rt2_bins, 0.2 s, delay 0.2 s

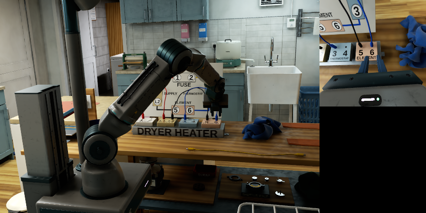R 402 566 122, -2 62 -78, 100 3 0, 23. Base. Camera 518 -966 556, -24 94 -25, 97 23 -5

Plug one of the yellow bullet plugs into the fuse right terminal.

0 115 104 141 92 136 84 195 128 128 128
